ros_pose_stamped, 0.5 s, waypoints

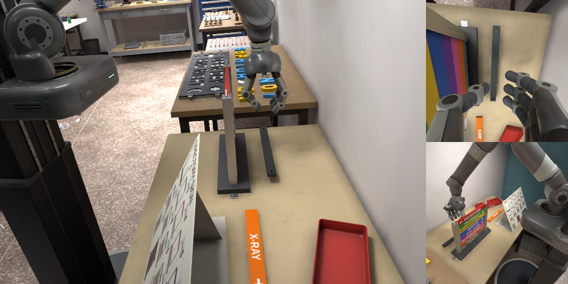R 573 291 198, 7 2 -100, 99 13 7, 28, tips 0 -27 175, 30 25 178, 0 24 178, -30 25 177. Base. Camera 610 -715 623, -19 86 -48, 98 17 -9
pose: {position: {x: 0.5730, y: 0.2910, z: 0.1983}, orientation: {x: 0.660, y: 0.751, z: 0.028, w: 0.019}}
gripper: {position: 0.0277}
thumb: {thumb_x: 0.0000, thumb_y: -0.0267, thumb_z: 0.1749}
index: {index_x: 0.0303, index_y: 0.0250, index_z: 0.1776}
middle: {middle_x: 0.0000, middle_y: 0.0243, middle_z: 0.1777}
ring: {ring_x: -0.0303, ring_y: 0.0248, ring_z: 0.1775}
base: {forward: 0.0000, left: 0.0000, turn_left: 0.000}

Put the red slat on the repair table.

pose: {position: {x: 0.5635, y: 0.2878, z: 0.3400}, orientation: {x: 0.658, y: 0.751, z: 0.034, w: 0.026}}
gripper: {position: 0.0285}
thumb: {thumb_x: 0.0000, thumb_y: -0.0272, thumb_z: 0.1759}
index: {index_x: 0.0303, index_y: 0.0243, index_z: 0.1780}
middle: {middle_x: 0.0000, middle_y: 0.0247, middle_z: 0.1782}
ring: {ring_x: -0.0303, ring_y: 0.0243, ring_z: 0.1780}
